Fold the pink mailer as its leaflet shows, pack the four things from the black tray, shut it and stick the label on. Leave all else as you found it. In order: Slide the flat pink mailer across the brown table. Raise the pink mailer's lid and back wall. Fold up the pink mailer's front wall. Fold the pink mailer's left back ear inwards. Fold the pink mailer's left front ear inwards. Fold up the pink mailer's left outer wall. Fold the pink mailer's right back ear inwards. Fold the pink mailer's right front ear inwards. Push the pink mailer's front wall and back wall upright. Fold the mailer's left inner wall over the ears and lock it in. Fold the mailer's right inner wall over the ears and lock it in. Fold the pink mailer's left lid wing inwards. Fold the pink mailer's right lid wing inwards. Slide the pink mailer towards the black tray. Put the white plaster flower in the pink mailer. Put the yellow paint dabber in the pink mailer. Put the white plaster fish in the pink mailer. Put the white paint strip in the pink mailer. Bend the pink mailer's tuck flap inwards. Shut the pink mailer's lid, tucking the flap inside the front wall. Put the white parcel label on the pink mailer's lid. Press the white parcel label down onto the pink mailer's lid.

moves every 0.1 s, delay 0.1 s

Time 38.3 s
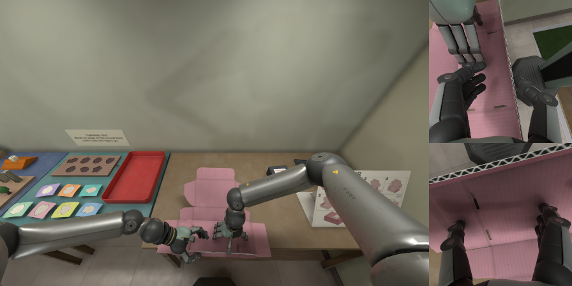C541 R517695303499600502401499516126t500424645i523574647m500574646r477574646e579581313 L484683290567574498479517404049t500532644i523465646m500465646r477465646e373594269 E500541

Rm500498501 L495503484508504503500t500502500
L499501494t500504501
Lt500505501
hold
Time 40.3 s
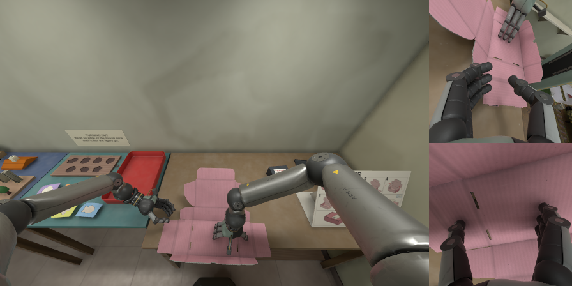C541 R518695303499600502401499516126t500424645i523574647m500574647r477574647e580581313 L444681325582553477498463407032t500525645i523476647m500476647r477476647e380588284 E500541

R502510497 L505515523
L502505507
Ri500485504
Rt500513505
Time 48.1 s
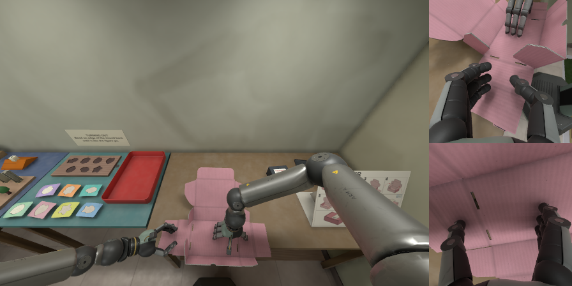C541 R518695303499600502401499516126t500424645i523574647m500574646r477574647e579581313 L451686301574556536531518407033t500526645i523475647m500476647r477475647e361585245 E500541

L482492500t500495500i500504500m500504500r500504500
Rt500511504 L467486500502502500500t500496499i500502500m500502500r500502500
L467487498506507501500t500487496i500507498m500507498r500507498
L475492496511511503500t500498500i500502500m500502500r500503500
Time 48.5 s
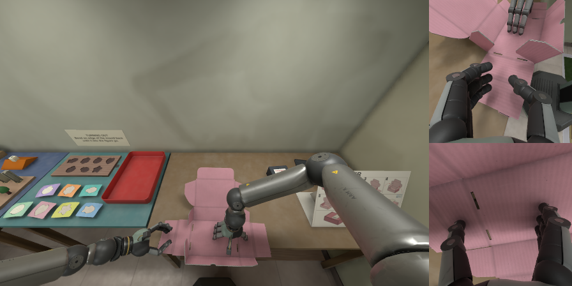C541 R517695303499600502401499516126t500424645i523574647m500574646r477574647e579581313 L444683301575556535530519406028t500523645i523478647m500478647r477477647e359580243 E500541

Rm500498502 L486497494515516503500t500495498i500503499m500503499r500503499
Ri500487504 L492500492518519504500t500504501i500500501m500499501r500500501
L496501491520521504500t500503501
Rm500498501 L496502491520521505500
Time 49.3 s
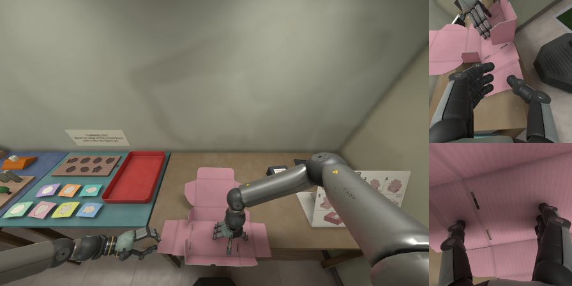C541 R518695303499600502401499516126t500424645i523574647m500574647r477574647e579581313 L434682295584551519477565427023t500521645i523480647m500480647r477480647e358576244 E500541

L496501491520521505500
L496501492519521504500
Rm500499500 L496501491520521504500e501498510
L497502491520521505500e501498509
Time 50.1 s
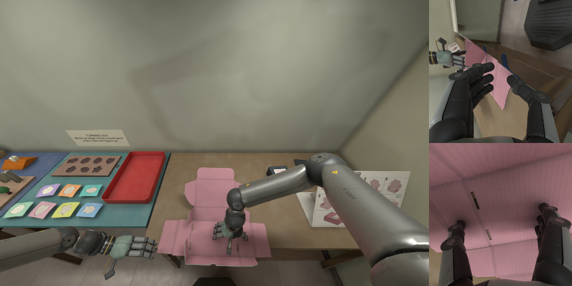C541 R518696303499600502401499516126t500424645i523574646m500574646r477574647e579581313 L430689288581559499441581499023t500521645i523480647m500480647r477480647e360579251 E500541

Rm500498501 L501525503501501503500
L501508501
hold
hold
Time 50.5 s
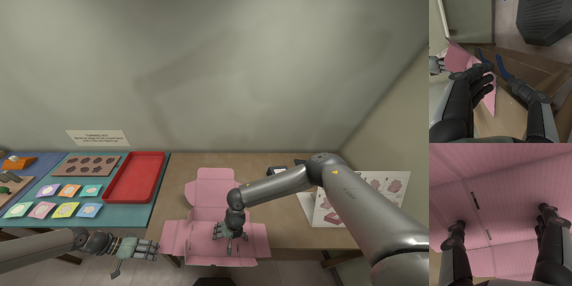C541 R518696303499600502401499516126t500424645i523574647m500574646r477574647e579581313 L430697289579561498439579502023t500521645i523480647m500480647r477480647e362584253 E500541

hold
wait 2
Ri500487505 L500499500
hold
hold
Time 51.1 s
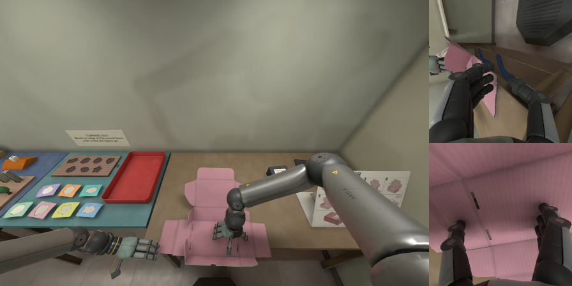C541 R518696303499600502401499516126t500424645i523574647m500574646r477574647e579581313 L430697289579561498439579502023t500521645i523480647m500480647r477480647e362583253 E500541

Rm500499501
hold
Rt500510504 L508499500500500501500
Ri500487504 L519499500500500502500
L527499500500501504500
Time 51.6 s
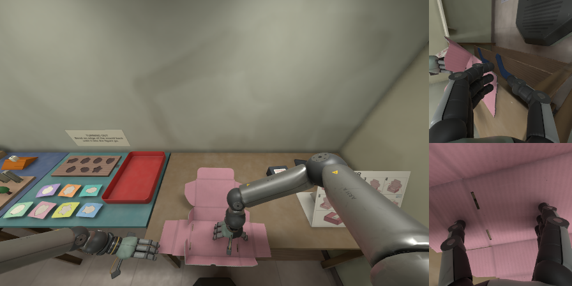C541 R518695303499600502401499516126t500424645i523574647m500574647r477574647e580581313 L432697289579562498438579502023t500521645i523480647m500480647r477480647e362584253 E500541

L528499501500501508500
L526499501501500515500
Ri500488504 L523498500501500522500
L519496499500500528500e504499516
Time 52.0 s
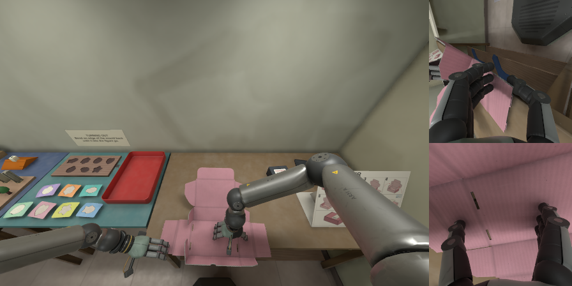C541 R518695303499600502401499516126t500424645i523574647m500574647r477574647e580581313 L443697289567574498426567502024t500521645i523480647m500480647r477480647e363584255 E500541

L515495500499501530500e510505526
L512494500498501531500e519513536
Ri500488503 L510493500497501531500e531519547
L510494501497502531500r500497501e546523558
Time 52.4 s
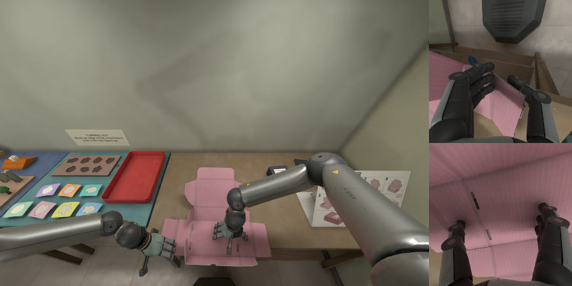C541 R518695304499600502401499516126t500424645i523574647m500574647r477574647e580581313 L447695289534594497406534502024t500522645i523480647m500480647r477483646e367586265 E500541

L511495502496503530500r500496501e561524565
L513495503496503528500e572517567
Rt500511504m500499500 L514496503496502524500r500493502e575504562
L511497503497502519500e567492550
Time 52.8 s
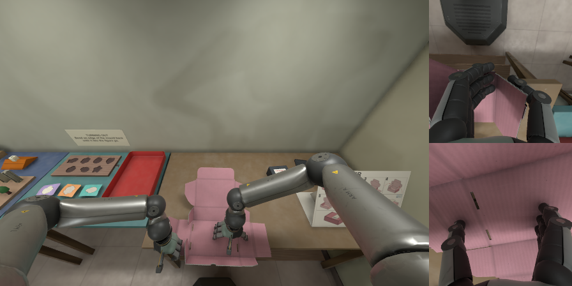C541 R518695303499600502401499516126t500424645i523574646m500574647r477574647e580581313 L451693290492599492400493504025t500522645i523480647m500480647r477483645e390594290 E500541

Ri500488504 L509498502498502515500t500498500r500493502e557487539
L506499501499501510500e543488526
L505499501499500506500e527492515
Lr500493503e515494508
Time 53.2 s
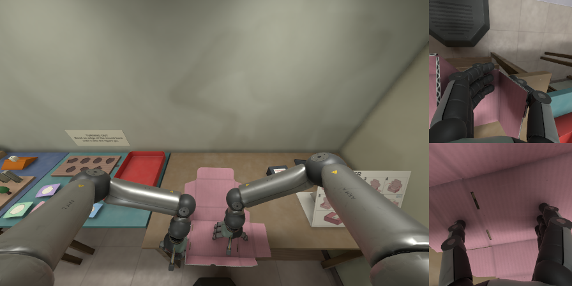C541 R517695303499600502401499516126t500424645i523574646m500574646r477574646e578581313 L454692290472595490404472507025t500522645i523480647m500480647r477482646e412590306 E500541

Ri500488505 L502501500
Rr500499501 Lt500497499
Rt500510503m500498501 Lr500493502
hold
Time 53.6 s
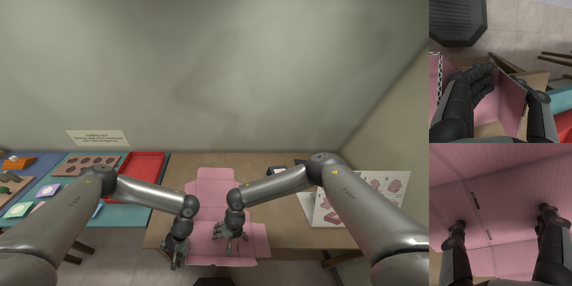C541 R517695303499600502401499516126t500425645i523574647m500574646r477574646e579581313 L454692290470595490405470507024t500522645i523481647m500480647r477481646e415588308 E500541

hold
L498499499501499494500t500501499i500496500m500497500r500488502e481492497
L494496499503499482500t500506499i500491500m500493500r500484502
Rm500497501 L491494498505498474500t500511499i500489500m500490500r500480501
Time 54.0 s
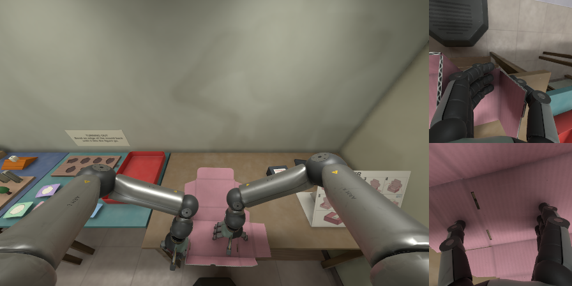C541 R517695303499600502401499516126t500425645i523574647m500575646r477574647e578581313 L454691290473596491404474506025t500522645i523480647m500480647r477480647e411587307 E500541

Rt500510504i500487504r500498500 L490495497505498472500t500515499i500489500m500489500r500480499e415481447
L493496497504498472500t500518499i500490500m500489500r500491498
Rt500510504 L497499498502499470500t500519499i500489500m500489500
L499503498500499468500t500512501i500489500m500488500r500497500
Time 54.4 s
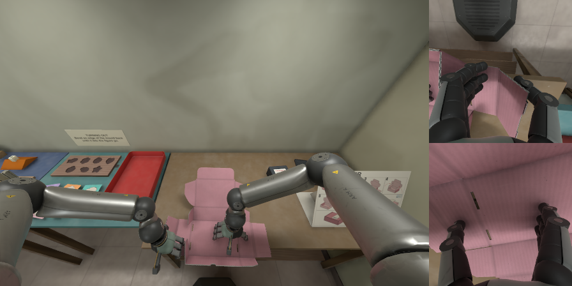C541 R518695303499600502401499516126t500424645i523574647m500574647r477574647e580581313 L451689290513599498401513503051t500536644i523467647m500468647r477458647e378579287 E500541

L499505499500499467500t500505501r500497500
L500505500500500467500i500495500
L501505500499500467500
L503504499499500468500
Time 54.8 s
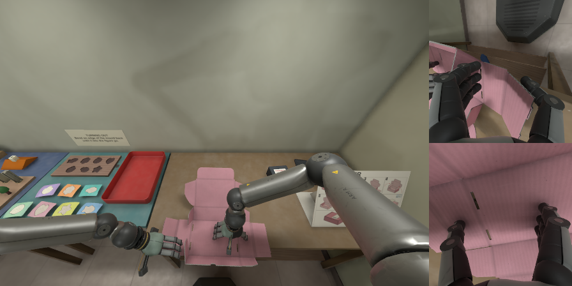C541 R518695304499600502401499516126t500424645i523574647m500574647r477574646e580581313 L452691290556583499417556502073t500547645i523457647m500457647r477456647e364577265 E500541

L505503499499500470500
L508500498499500474500e510522503
Ri500489504 L511493499500500481500e507514503
Rm500499501 L513485500500500491500
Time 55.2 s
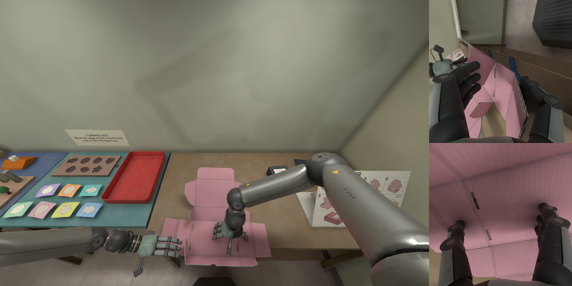C541 R518695303499600502401499516126t500424645i523574647m500574647r477574646e580581313 L454691290586550497450586502073t500546645i523456647m500456647r477456647e366585263 E500541

L514479502500499503500
L518476505500500515500t500499500
Ri500489503 L524479507500501524500t500498500
Rt500511505m500498500r500500501 L528484509501501529500t500497500
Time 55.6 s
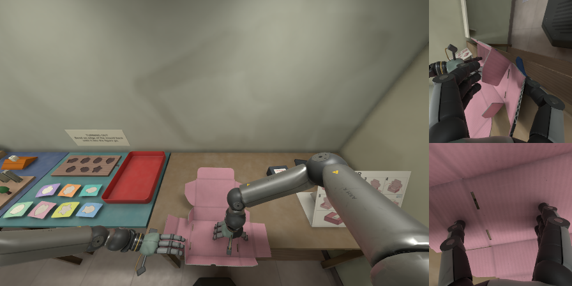C541 R518695303499600502401499516126t500424645i523574647m500574647r477574646e580581313 L460683291585552498448585501075t500548645i523456647m500456647r477456647e365581263 E500541

L529489509502501531500t500496500
L529493508501501532500t500495500e530500553
Rt500511504 L529497507501501533500e548507567
Rr500499500 L528500507502501530500t500495500e562515565
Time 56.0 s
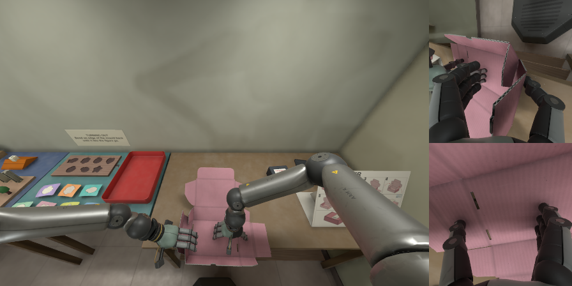C541 R518695304500600502401499516126t500425646i523574646m500574646r477574647e580581313 L471679294555584497416555502075t500548645i523456647m500456647r477456647e371579278 E500541

L525501506503501524500t500495500e563518552
Rt500510503i500489504 L518499505503500518500t500494500e553511538
L504492503
Rm500498501 L491482502501500502500
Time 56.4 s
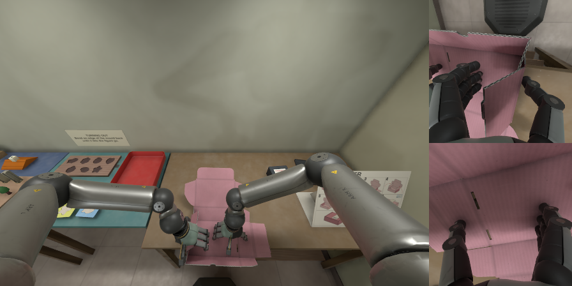C541 R517695303500600502401499516126t500425645i523574646m500574646r477574647e578581313 L480679295521598499402521503074t500547645i523456647m500456647r477456647e395584300 E500541

L476471501500500498500t500495500
L467462501500500497500
L467457501500500500500
Rr500498500 L472460500t500501500
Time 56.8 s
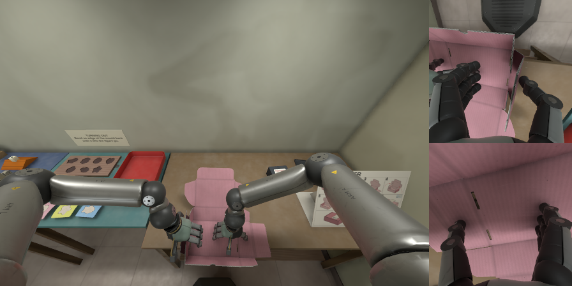C541 R518695303500600502401499516126t500425645i523574646m500574646r477575647e579581313 L469666296523597500403523503069t500543645i523456647m500456647r477456647e381573292 E500541

Rt500509503 L486477501500500502500t500503500
Ri500488505m500498502 L496493500
hold
Rt500509504r500498501
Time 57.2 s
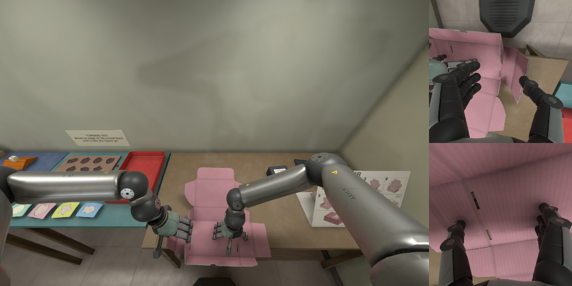C541 R517695303499600502401499516126t500425645i523574646m500574646r477574646e579581313 L463657296522598500402522503071t500544645i523456647m500456647r477456647e377568290 E500541

Rt500507502i500492502m500496500r500496501 L503501501500499502500t500503500i500498500m500498500r500499500
R502507497t500507500i500493500m500494499r500493500 L512502505500494507500t500506500i500495500m500495500r500495500e529498529
R502504497t500510500i500491499m500491499r500490500 L521503509500489512500e552493547
R503500498t500513501i500488500m500488500r500489500 L526504510500487514500e565486550
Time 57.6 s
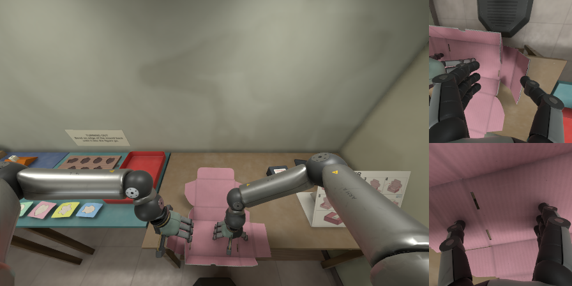C541 R518695303499600502401499516126t500424644i523574646m500573646r477571646e580581313 L466658297517598501402517499075t500547645i523454647m500454647r477454647e383568296 E500541

R503494498t500515502i500485501m500487501r500488501 L528505509500488512500e567485541
R501488497t500512501i500486501m500487501r500488501 L528506506501492508500e559484529
R499481497t500508500i500488500m500488500r500489500 L529507503501495505500e553486521
R499475498t500506500i500489500m500489500r500488500 L528509502e542495513
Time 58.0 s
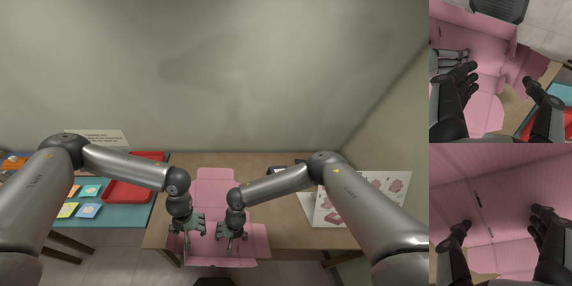C542 R517692302500600502401500516103t500438645i523559646m500559647r477558647e579579312 L476660300500600502402501483082t500550645i523451647m500451647r477451647e409561312 E500541

R500472499t500506500i500489500m500489500r500489500 L525513502e529505507
R501469501499502500500t500507500i500488500m500489500r500489500 L516519501
R503469503497505501500t500509500i500488501m500488500r500489500e513477502 L509524500
R508481505493510504500t500510500i500489500m500488500r500488500 L503527499
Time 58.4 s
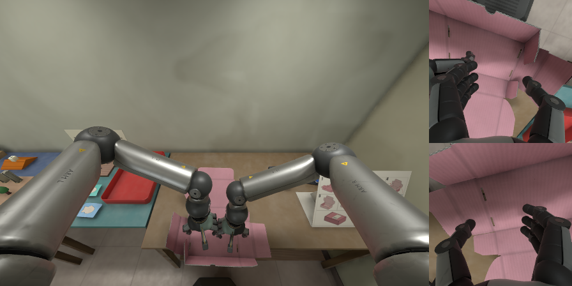C541 R518680302500600502401500517083t500445645i523545646m500545646r477544647e581572314 L487666302498600502402499481082t500550645i523452647m500451647r477451647e425563317 E500541

R512491508489515507500t500510500i500491500m500488500r500488500 L502529500i500496500
R517501511487519508500t500510500i500490500m500488500r500488500 L500528499
R519505513486521508500t500510500i500495500m500494500r500495500 L500526499e498522495
R520507513486522509500t500510500i500495500m500495500r500495500 L500524499e498523494
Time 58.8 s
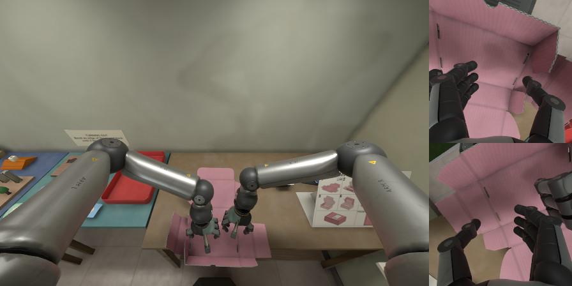C541 R523676306490599488408496538058t500455645i523531647m500531647r477530647e595568310 L488678302499600502402499481082t500550645i523451647m500451647r477451647e426571316 E500541

R519507512486522509500t500511500i500496500m500496500 L500521499e500518495
R519507512486521509500t500511500 L499520499e501511497
R519506512486521508500t500506498i500497499m500497499r500496499 L499518498
R519507512486522508500t500516496i500491498m500491498r500491498 L499511499
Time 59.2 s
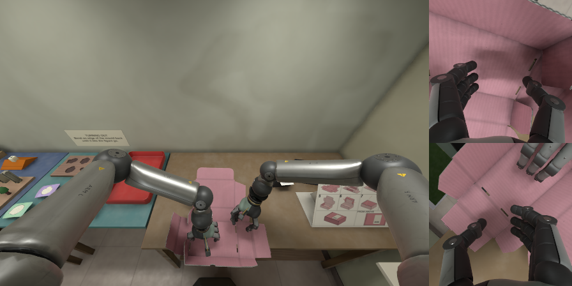C541 R531679312471592473426496567041t500467645i523526647m500525647r477526647e608572301 L487688302498600502402499480082t500551645i523450647m500451647r477451647e426579314 E500541

R519507512486522509500t500503500i500499500m500500501r500500501
R519507512486522509500t500501500i500500501m500501500r500501500
R519507511486521508500t500498502i500504501m500504501r500504501
R518507511486521508500t500499501
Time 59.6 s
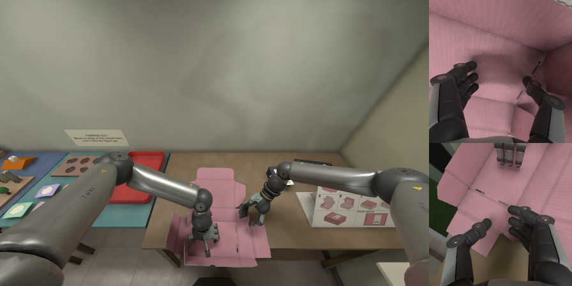C541 R539682317450580467452506587031t500474644i523522646m500523646r477523647e614577294 L487691302498600502402499481082t500551645i523450647m500451647r477451647e427581313 E500541

R518507511486522509500
R518507511486522509500r500501500
R519507511486521508500
R519507511486521508500
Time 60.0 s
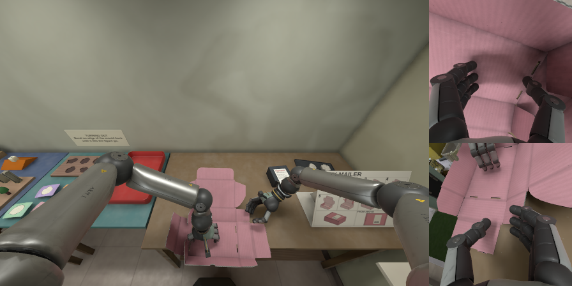C541 R547685323430565471480522596034t500473645i523525647m500524647r477524647e616584289 L487691302498600502402499480082t500551645i523450647m500451647r477451647e427581313 E500541

R516506509488520508500
R509503504493512505500
hold
R498499500
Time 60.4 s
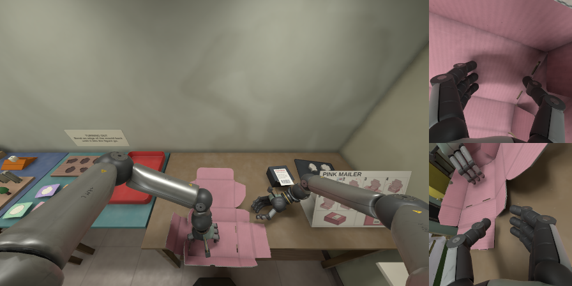C541 R554687327417553480502538593034t500473645i523525647m500525647r477525647e616590285 L487691302498600502402499481082t500551645i523450647m500451647r477451647e426581313 E500541

hold
hold
hold
hold
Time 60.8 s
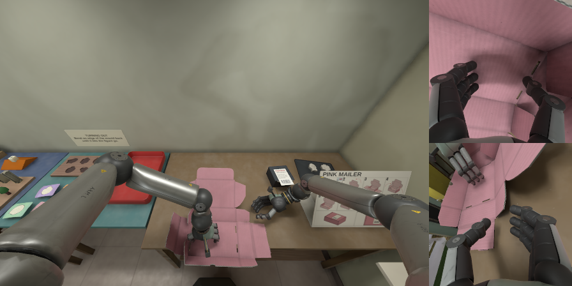C541 R554687327417553481502538593034t500473645i523525647m500525647r477525647e616591285 L487691302499600502402499480082t500551645i523450647m500451647r477451647e426581313 E500541

R498498498 L499499498
hold
hold
L498500499
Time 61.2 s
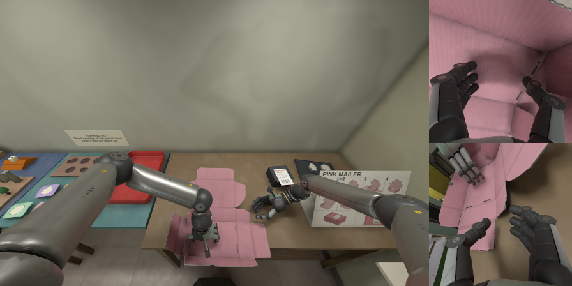C541 R553687327418553481502537593034t500473645i523525647m500525647r477525647e616590285 L487691302498600502402499481082t500551645i523450647m500451647r477451647e426581313 E500541

L499503499
R499499498 L499506499
L499507499
L499507499
